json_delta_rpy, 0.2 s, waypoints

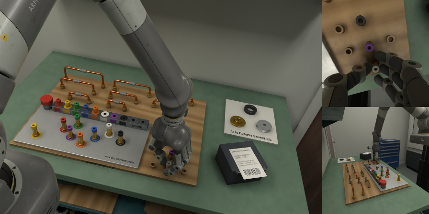R 445 -264 51, -1 -7 -100, -26 -96 7, 15, tips 0 -19 176, 30 8 178, 0 18 178, -30 8 178. Base. Camera -120 -318 758, 75 13 -65, 26 -96 9

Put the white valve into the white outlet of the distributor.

{"arm": {"position": {"x": 0.1, "y": 0.0, "z": 0.1}, "grip": 0.00, "thumb": {"thumb_x": 0.0, "thumb_y": 5.0, "thumb_z": -1.0}, "index": {"index_x": 0.0, "index_y": 1.3, "index_z": -1.0}, "middle": {"middle_x": 0.0, "middle_y": -2.0, "middle_z": -1.0}, "ring": {"ring_x": 0.0, "ring_y": 1.3, "ring_z": -1.0}}}
